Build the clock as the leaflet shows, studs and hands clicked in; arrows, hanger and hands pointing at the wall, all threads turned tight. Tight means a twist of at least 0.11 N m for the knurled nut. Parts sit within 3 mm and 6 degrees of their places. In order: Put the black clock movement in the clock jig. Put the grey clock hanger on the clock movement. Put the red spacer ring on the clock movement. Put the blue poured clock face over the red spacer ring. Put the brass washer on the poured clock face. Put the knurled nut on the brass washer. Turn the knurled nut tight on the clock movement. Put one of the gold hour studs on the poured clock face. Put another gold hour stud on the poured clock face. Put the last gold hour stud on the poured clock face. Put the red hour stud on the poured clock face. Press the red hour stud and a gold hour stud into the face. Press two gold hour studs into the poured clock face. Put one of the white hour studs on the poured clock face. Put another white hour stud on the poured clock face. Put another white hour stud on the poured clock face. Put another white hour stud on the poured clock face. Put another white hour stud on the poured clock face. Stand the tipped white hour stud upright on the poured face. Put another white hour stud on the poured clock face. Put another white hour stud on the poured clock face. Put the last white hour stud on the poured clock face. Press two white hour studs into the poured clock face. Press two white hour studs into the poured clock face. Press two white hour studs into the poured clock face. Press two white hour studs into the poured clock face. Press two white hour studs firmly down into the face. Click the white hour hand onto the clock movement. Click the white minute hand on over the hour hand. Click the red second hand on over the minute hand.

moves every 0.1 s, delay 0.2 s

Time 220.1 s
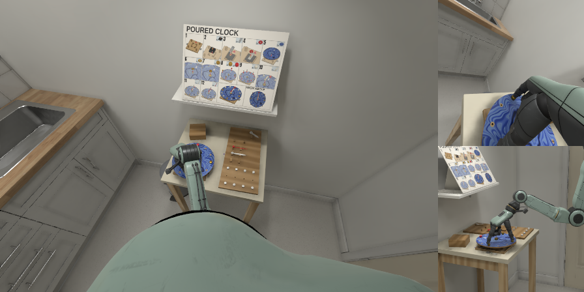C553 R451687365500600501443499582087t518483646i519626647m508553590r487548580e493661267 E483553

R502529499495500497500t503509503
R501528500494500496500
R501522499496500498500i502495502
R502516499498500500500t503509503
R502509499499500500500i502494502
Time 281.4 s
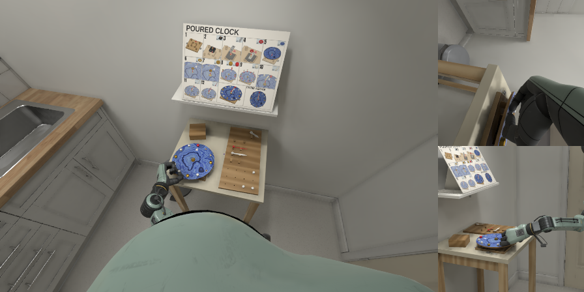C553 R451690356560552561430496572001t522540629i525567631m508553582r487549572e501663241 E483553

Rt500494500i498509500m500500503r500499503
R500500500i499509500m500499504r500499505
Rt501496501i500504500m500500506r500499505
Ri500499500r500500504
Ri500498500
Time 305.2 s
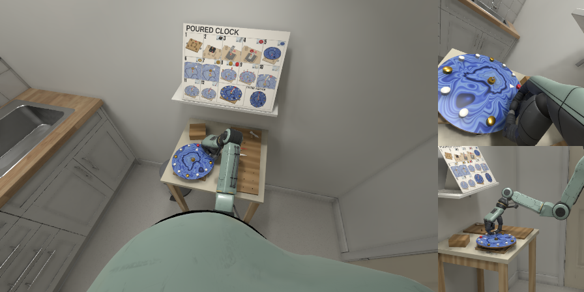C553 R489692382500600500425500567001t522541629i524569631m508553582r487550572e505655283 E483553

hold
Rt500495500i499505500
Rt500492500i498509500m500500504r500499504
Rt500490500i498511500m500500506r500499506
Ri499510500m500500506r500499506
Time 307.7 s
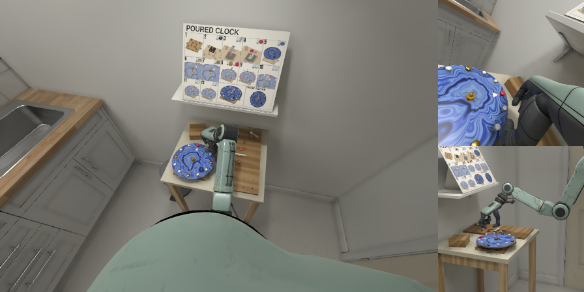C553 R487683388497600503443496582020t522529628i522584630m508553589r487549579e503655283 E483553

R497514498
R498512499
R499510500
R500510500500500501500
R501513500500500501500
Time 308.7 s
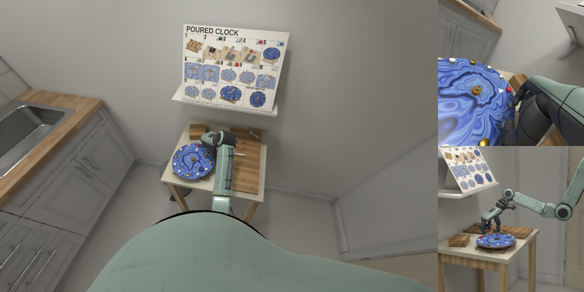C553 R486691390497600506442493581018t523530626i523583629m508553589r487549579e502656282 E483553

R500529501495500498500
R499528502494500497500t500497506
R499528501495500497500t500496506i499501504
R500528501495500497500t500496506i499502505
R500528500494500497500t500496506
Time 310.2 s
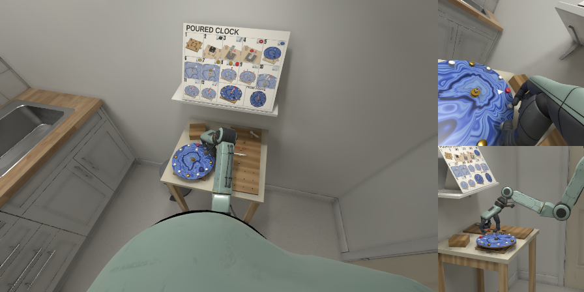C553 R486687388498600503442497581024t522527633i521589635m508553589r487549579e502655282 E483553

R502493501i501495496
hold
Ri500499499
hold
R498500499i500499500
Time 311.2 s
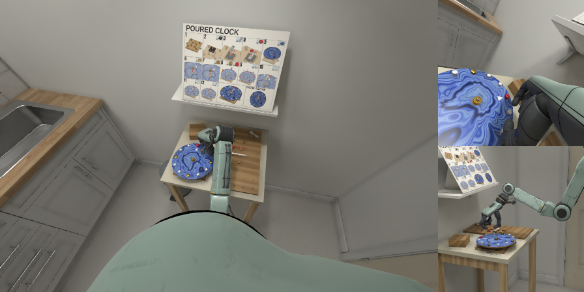C553 R479682383498600503442497581020t522529629i523584631m508553589r487549579e500656279 E483553

R451501465
R454500467500499501500
R459500471
R470501479
R481501488
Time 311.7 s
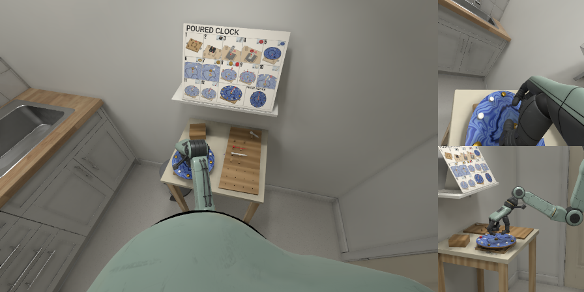C553 R456682366498600504442496581020t522529629i523584631m508553589r487549579e495660266 E483553

R491501495
R498500499
hold
hold
R499506499
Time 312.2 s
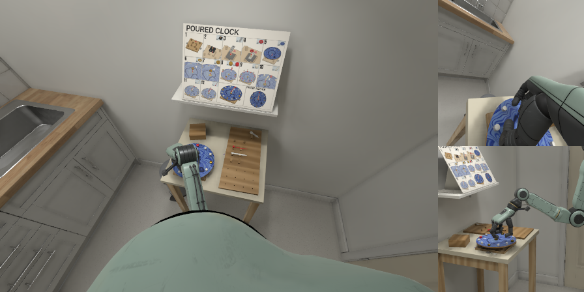C553 R449682361498600503441496581020t522529629i523584631m508553589r487549579e494661262 E483553

R498512498
R498514498
R498513498
R499513499
R500511500
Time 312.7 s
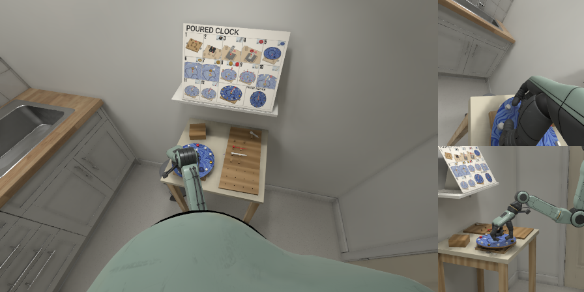C553 R448687360498600503441496581020t522529629i523584631m508553589r487549579e494662260 E483553

R501510500
R501513500
R501517500501500500500
R501520500t501498502i500502501
R501524500500500500500i500502502
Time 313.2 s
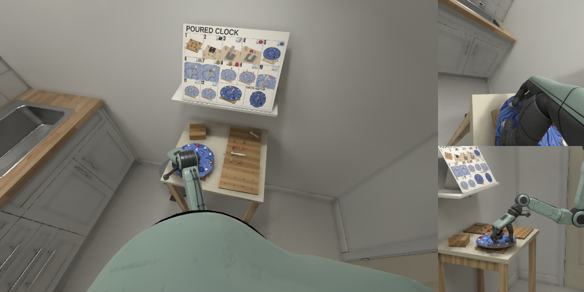C553 R447690361497600504441495581019t522530627i523582629m508553589r487549579e494662260 E483553

R501528500i499502503
R501528501498500499500t500497505
R500528501496500497500t500497507
R500528501495501496500t500496507i499502504
R500528501494501496500t500496507i499502505
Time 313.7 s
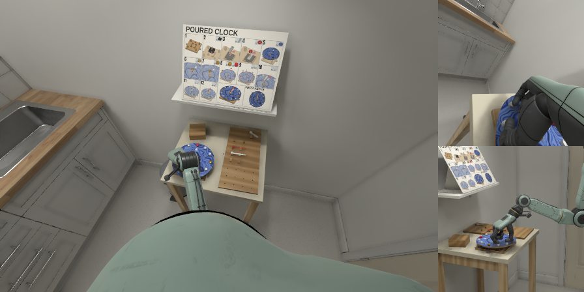C553 R447691363496600505441494581018t522530625i523583628m508553589r487549579e494662260 E483553

R501528501494500496500
R501528500495500496500t500496507
R501528500495500496500t500496506i498504506
R501528499495500496500
R502523498498500498500i498506507
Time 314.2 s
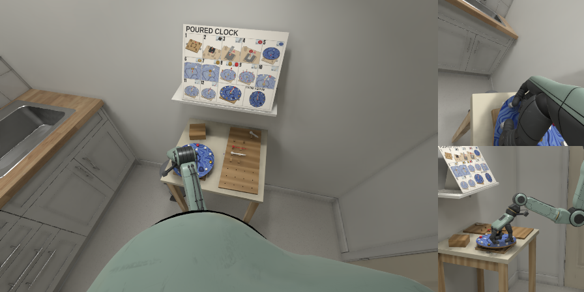C553 R447691363501600498441502581019t523528629i523581628m508553589r487549579e492661266 E483553

R502517497501500501500i498508508
R502510496503501502500t499498504
R502503496504501502500i497509506
R502494498503500501500i498509505
R502486500t500496501
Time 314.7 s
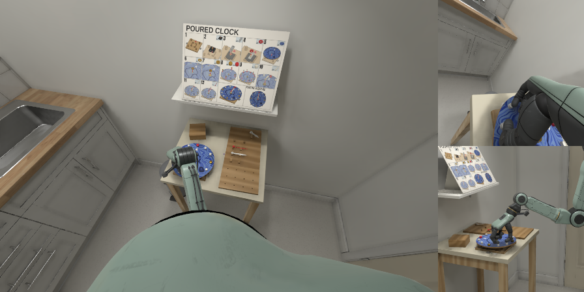C553 R447689361499600501442499581018t522530631i523582632m508553589r487549579e493661262 E483553

R502482502501500500500t500500498i500502499
R503485502t500502496i501496495
R502492501i501495495
Ri501496497
hold
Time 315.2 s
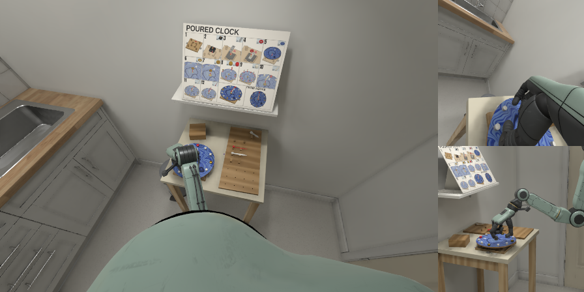C553 R449682361498600503441496581023t522528630i522587632m508553589r487549579e494661262 E483553

hold
hold
R501500503500506501500
R501500508500513501500
R502501514500520500500
R503501518500526499500
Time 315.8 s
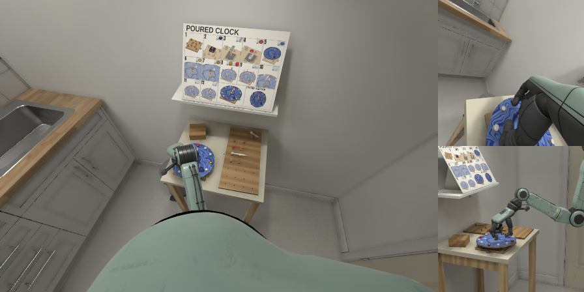C553 R449682362498600503447496585021t522528629i523584630m508553589r487549579e493661262 E483553

R503500520500530499500
R504500521500532500500
R504500521501532500500
R504500520501532499500
R503500520500532499500
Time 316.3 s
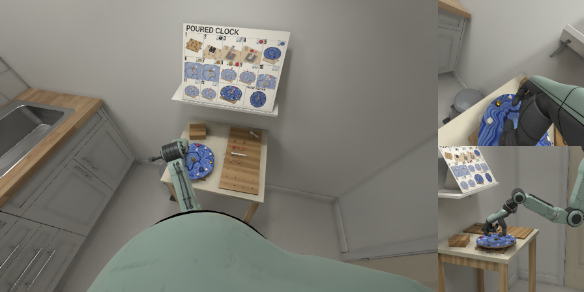C553 R451682372499600503497497600021t522528629i523584630m508553589r487549579e489660267 E483553

R503500520500531499500
R503500520500531499500
R503499521500531499500
R504499520501530499500
R503500518501527500500
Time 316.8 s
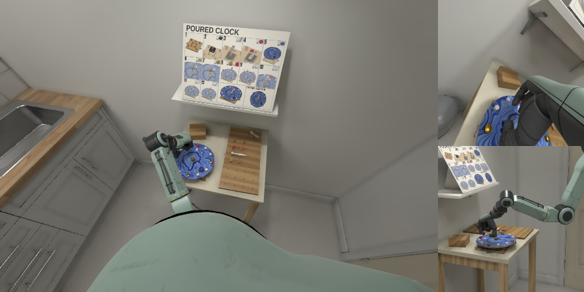C553 R453683383502600503554497584021t522528629i523584630m508553589r487549579e479654280 E483553

R502500513500519500500
R502499508500511500500
R501500503500505500500
hold
hold
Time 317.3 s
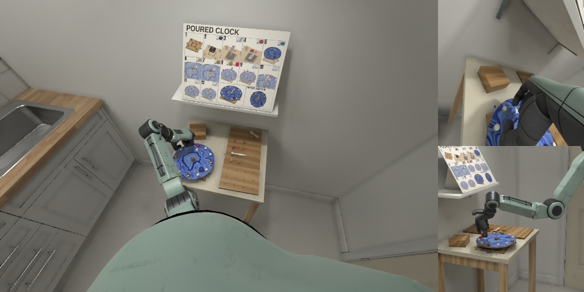C553 R454682391503600502581496559021t522528629i523584630m508553589r487549579e471645294 E483553

R499506500
R499511501
R499514502
R499513502
R500512501
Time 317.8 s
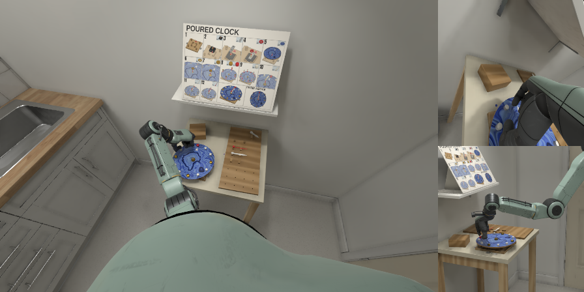C553 R454686391503600502581496558021t522528629i523584630m508553589r487549579e471644294 E483553

R500511500
R500510500
R500513499500500499500
R501517499500500498500t501500501
R501521499500500498500
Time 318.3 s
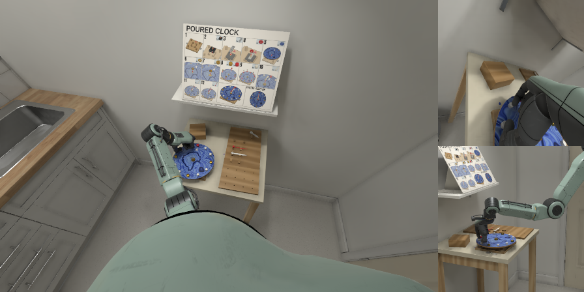C553 R453690392503600503581496558020t521529627i523584629m508553589r487549579e470644295 E483553

R501524498t502501502
R502528499i499501503
R503528499497501499500
R504527500496501501500i499502504
R505527500494500502500t503497506i499502505
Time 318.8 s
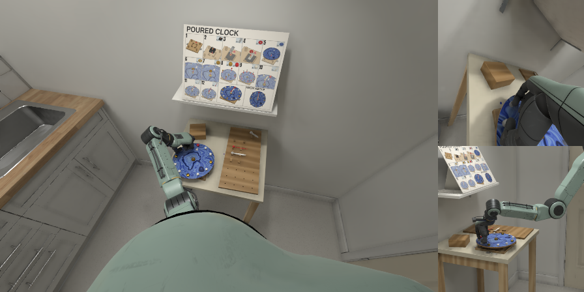C553 R452691394503600506581494558017t521531625i523583628m508553589r487549579e470645296 E483553

R505527500494500503500t503496506
R504527500494501503500t503496507i499503506
R504528500494501503500t503495507
R502528499493500502500i498505506
R501528499494500502500i498507507
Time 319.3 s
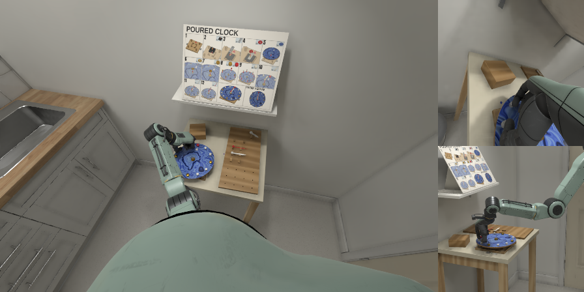C553 R452691394497600502581501558018t521530628i523581628m508553589r487549579e471645297 E483553

R501523499496500499500t503497504i498508507
R500517498498500495500i498510507
R499511499500501494500t503497503i497511507
R499503499501501494500t503497503i497512506
R501494498500500495500i497512505
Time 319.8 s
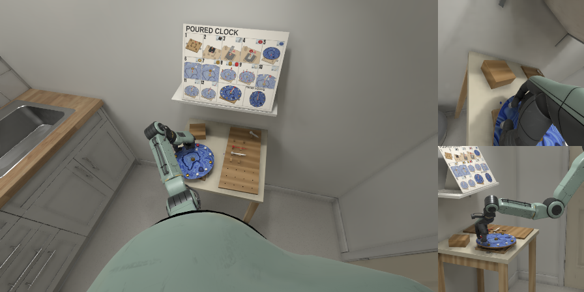C553 R453690393498600501581501558018t522529630i523580630m508553589r487549579e472644296 E483553

R502485498t502497501i498510503
R502482498500500499500t499500498i500502499
R502484498t497502497i501494496
R501492498i502493495
Rt499502498i501495497
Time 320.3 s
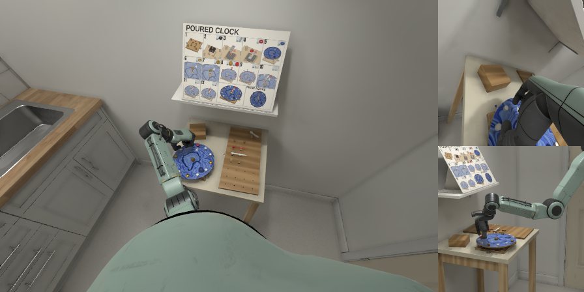C553 R454684390503600502581496558026t524527631i521590634m508553589r487549579e471644294 E483553

hold
hold
R506500490
R514500479
R523501467500501500500
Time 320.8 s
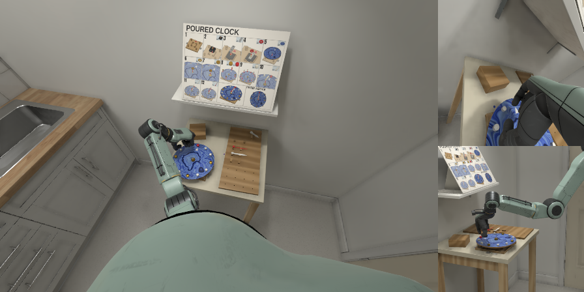C553 R454682390503600502581496558020t523529629i522584631m508553589r487549579e471644294 E483553

R529501457
R533501451
R535500450
R533500452
R529501457
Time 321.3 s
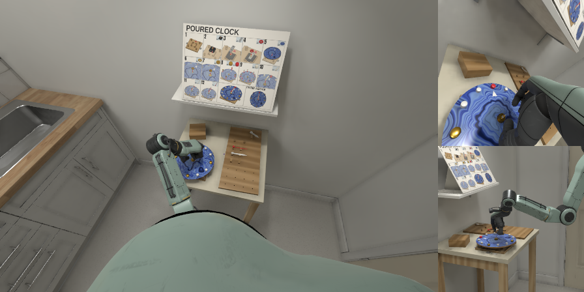C553 R469682369503600503581496558020t523529628i522584631m508553589r487549579e481655277 E483553

R521501469499501499500
R513501482
R506501492
hold
hold
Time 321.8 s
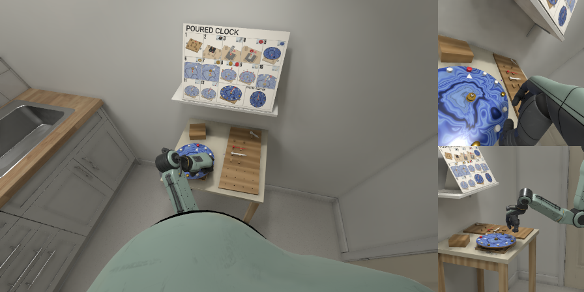C553 R481682352503600503582496557020t523529628i522584631m508553589r487549579e491661260 E483553

hold
R499506501
R498511503
R498514504
R498514503
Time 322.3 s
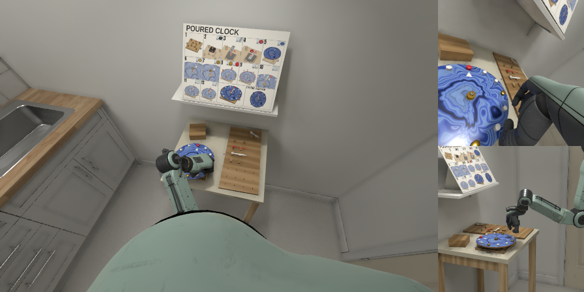C553 R481685352503600502582496557020t523529628i522584631m508553589r487549579e491662259 E483553

R499512502
R500510500
R500510499
R501512499501500500500
R501516499500500499500
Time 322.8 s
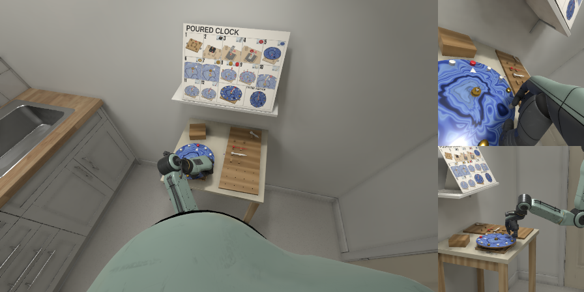C553 R480690353503600502582496557020t522529628i523584630m508553589r487549579e492662258 E483553

R501520499t500500501
R501524499499500498500t500500502
R501527498t500500503i500500503
R502527499497500500500t500499504
R503527500495500501500t500498505i500498504
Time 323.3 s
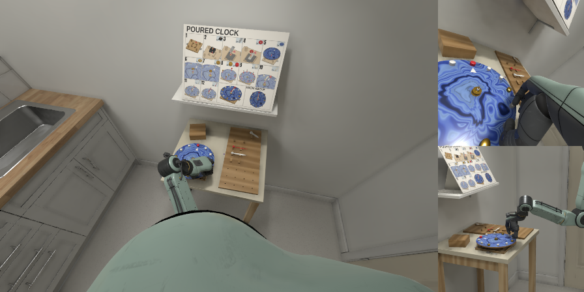C553 R480691355504600505582494557020t522530625i523585628m508553589r487549579e492662259 E483553

R503527500494500502500t500498506
R503527499494499502500t500498506i500497505
R502527499494499503500t500498506
R502528499494500503500i500498506
R501528499494500503500t499499505i499499506
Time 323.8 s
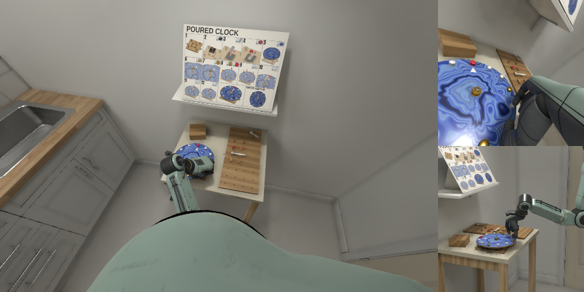C553 R480691355499600503582500557020t523529627i523584628m508553589r487549579e492662260 E483553

R500527498494499502500i499500507
R499522498496499499500
R498516498498499496500t499502503i499502508
R497510498499499494500t499502502i498504507
R497503498500500494500t499502501
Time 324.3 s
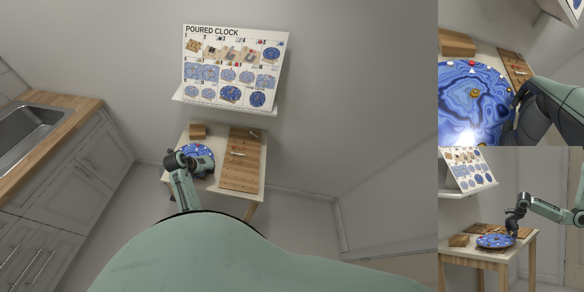C553 R480690355496600501582503557021t523527630i523581629m508553589r487549579e492662260 E483553

R499494497500500496500t499502500i499505504
R501485496
R503482496t500500498i500502499
R503485496500500500500t501499498i501499496
R501493498i501498496
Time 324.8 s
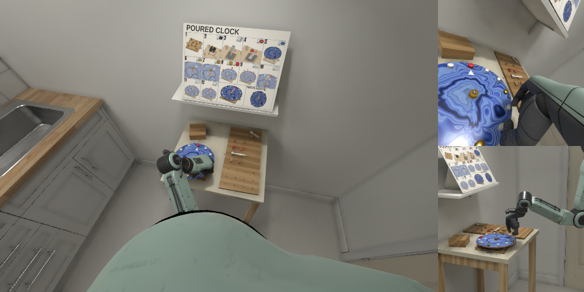C553 R481684352503600502582497557020t522530630i522586635m508553589r487549579e491662259 E483553

R500498500
hold
Ri500500499
R499501501
R493501509
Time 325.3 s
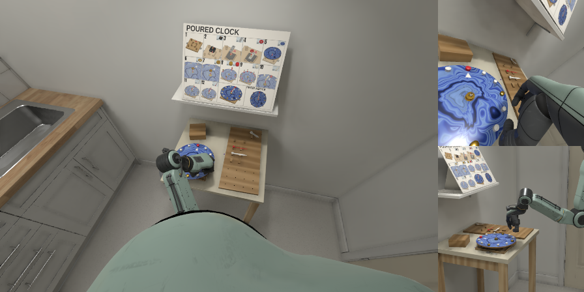C553 R481682352503600502582497557020t522529629i523584631m508553589r487549579e491662259 E483553

R486500520
R478500533
R471501543
R467500549
R466500550
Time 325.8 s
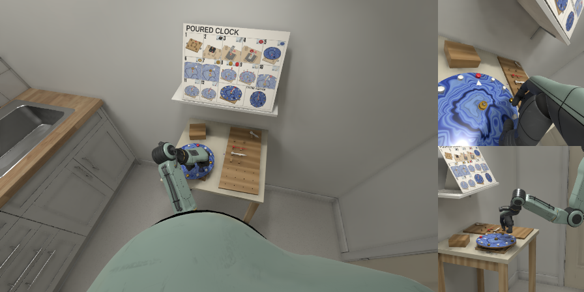C553 R474682362503600502582497557020t522529629i523584630m508553589r487549579e487659267 E483553

R467499548501499500500
R471499542
R479500530
R487500519
R494500508
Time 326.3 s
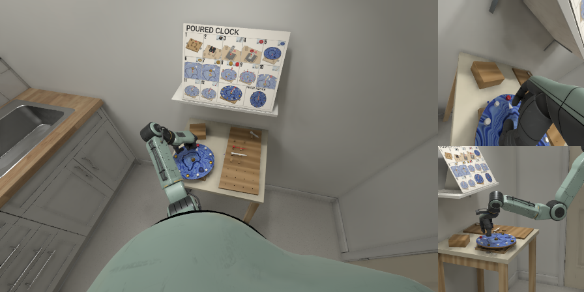C553 R457682387504600501582496557020t522529629i523584630m508553589r487549579e473647290 E483553

hold
hold
hold
R500506501
R499511502
